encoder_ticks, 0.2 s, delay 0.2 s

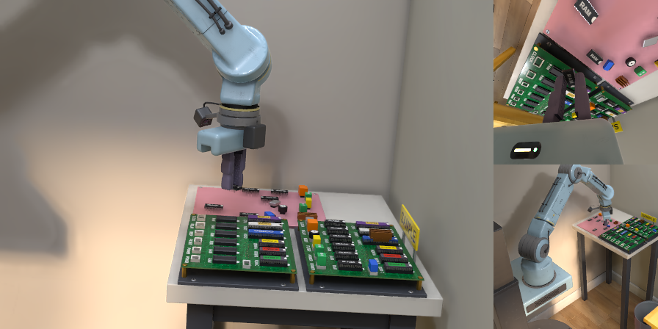R joints -19 50 -12 86 -1 53 25, 635 120 72, 0 0 -100, 61 80 0, 14. Torso joints 420. Camera 630 -1143 416, 2 97 -24, 100 0 6
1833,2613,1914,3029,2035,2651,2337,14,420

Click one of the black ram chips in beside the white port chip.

1921,2599,2015,3063,1939,2611,2030,0,420
